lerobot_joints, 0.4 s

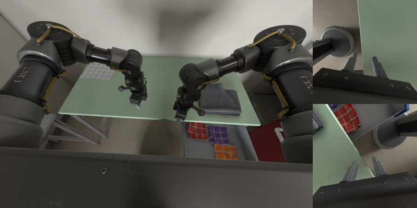R joints 93 14 -113 121 -69 -9 122, 395 -113 951, 0 0 -100, -95 30 0, 44. L joints 92 16 -111 107 -70 -4 73, 464 115 953, 0 0 -100, 96 -29 0, 44. Torso joints 832. Base. Head 3 58. Camera 120 4 1513, 53 3 -85, 5 -100 0
{"right_j1.pos": 92.6, "right_j2.pos": 13.9, "right_j3.pos": -113.0, "right_j4.pos": 121.0, "right_j5.pos": -69.5, "right_j6.pos": -9.2, "right_j7.pos": 122.3, "right_grip.pos": 40, "left_j1.pos": 92.1, "left_j2.pos": 15.6, "left_j3.pos": -110.6, "left_j4.pos": 106.6, "left_j5.pos": -70.2, "left_j6.pos": -3.8, "left_j7.pos": 72.9, "left_grip.pos": 40, "t1.pos": 832.0, "forward.pos": 0.0, "left.pos": 0.0, "turn_left.pos": 0.0, "pan.pos": 2.9, "tilt.pos": 58.0}

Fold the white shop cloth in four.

{"right_j1.pos": 92.6, "right_j2.pos": 14.0, "right_j3.pos": -113.0, "right_j4.pos": 121.2, "right_j5.pos": -69.4, "right_j6.pos": -9.3, "right_j7.pos": 122.3, "right_grip.pos": 40, "left_j1.pos": 92.0, "left_j2.pos": 15.6, "left_j3.pos": -110.5, "left_j4.pos": 106.6, "left_j5.pos": -70.2, "left_j6.pos": -3.8, "left_j7.pos": 73.4, "left_grip.pos": 40, "t1.pos": 832.0, "forward.pos": -0.3, "left.pos": 0.0, "turn_left.pos": 14.9, "pan.pos": 2.8, "tilt.pos": 58.0}
